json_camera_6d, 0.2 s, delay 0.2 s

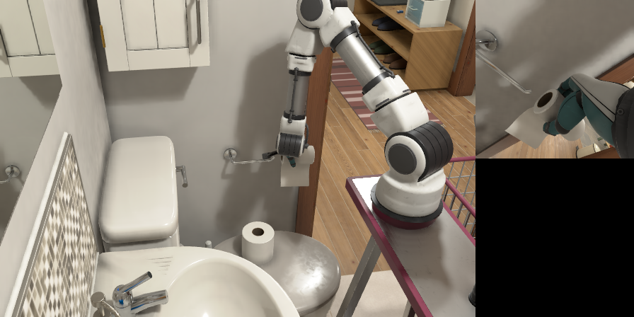R 182 -10 1571, 25 58 78, -5 -79 60, 53, tips 16 13 125, 21 80 126, 4 82 126, -12 82 122. Camera 1634, 0 -83 -55
{"arm": {"position": [0.182, -0.010, 1.571], "rotation": [-0.967, 0.192, 0.167, -0.054, -0.795, 0.605], "gripper": 0.053, "thumb": [0.016, 0.013, 0.125], "index": [0.021, 0.080, 0.126], "middle": [0.004, 0.082, 0.126], "ring": [-0.012, 0.082, 0.122]}}

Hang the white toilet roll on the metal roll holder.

{"arm": {"position": [0.188, -0.004, 1.622], "rotation": [-0.957, 0.251, 0.148, -0.119, -0.800, 0.588], "gripper": 0.039, "thumb": [0.016, 0.026, 0.123], "index": [0.021, 0.073, 0.125], "middle": [0.004, 0.079, 0.125], "ring": [-0.012, 0.081, 0.122]}}
